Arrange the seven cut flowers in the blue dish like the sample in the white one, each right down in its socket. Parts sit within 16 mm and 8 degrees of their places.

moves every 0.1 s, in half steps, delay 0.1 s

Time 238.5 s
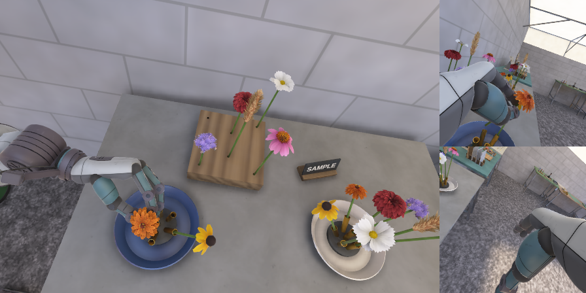C558 R462570181500600500595500469119t521486652i530630654m506630655e380556096 L479627281557549434418533454001t521454653i530433654m506431654e323657321

L488540405512510503500
L492538427510508503500
L494532450508508500500
L497522474506506502500
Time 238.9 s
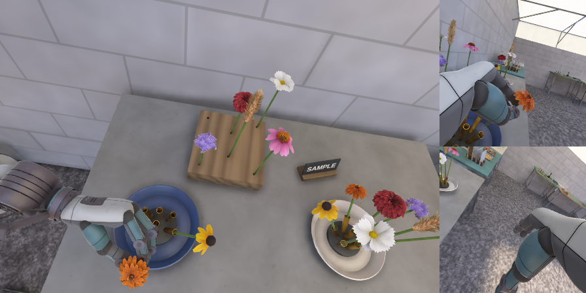C558 R462570181500600500595500469119t521486652i530630654m506630655e380556096 L477635263552555435415535462001t521454653i530433654m506431654e323661312

L498514491504504501500
hold
hold
hold
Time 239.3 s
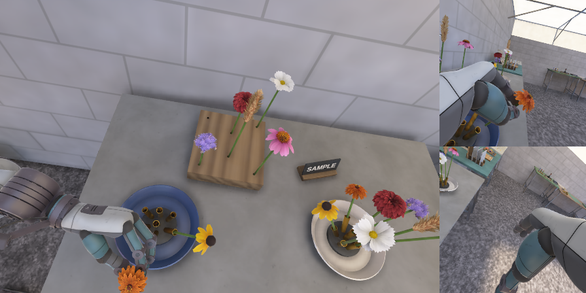C558 R462570182500600500595500469119t521486652i530630654m506630655e380556096 L476638261550557435414536465001t521454653i530433654m506431654e323661313

L498506506502498501500
L497512512
L498514514501498502500
L501514513503498503500
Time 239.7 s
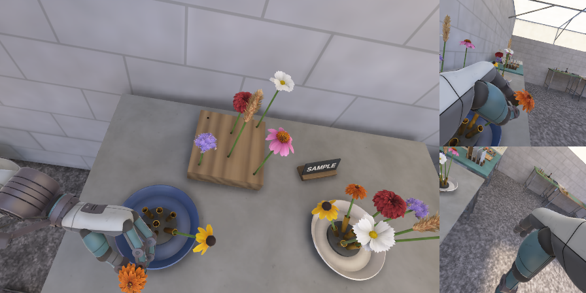C558 R462571181500600500595500469119t521486652i530630654m506630655e380556096 L476640263550558436414536464001t521454653i530433654m506431654e322661314

L503516511
L505518510
L504522514
L503526520t500493499i500504499
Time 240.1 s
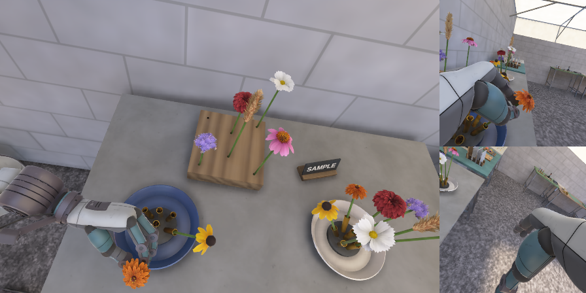C558 R462570181500600500595500469119t521486652i530630654m506630655e380556096 L477643265550559437414536464001t522454653i530433654m506431654e322661314

L502528523
L502526523
L503522518
L501516511
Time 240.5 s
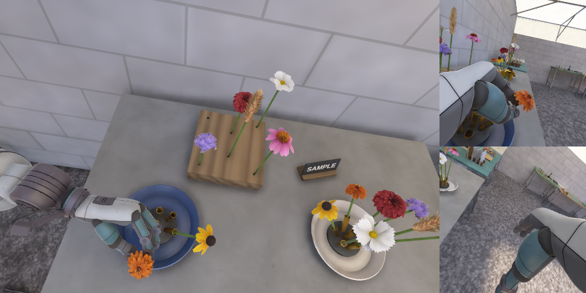C558 R462570181500600500595500469119t521486652i530630654m506630655e380556096 L477649270550559437414535464001t521453654i530432655m506431655e320659318

L500508506
hold
L500500500
hold
Lt500495498i500504499
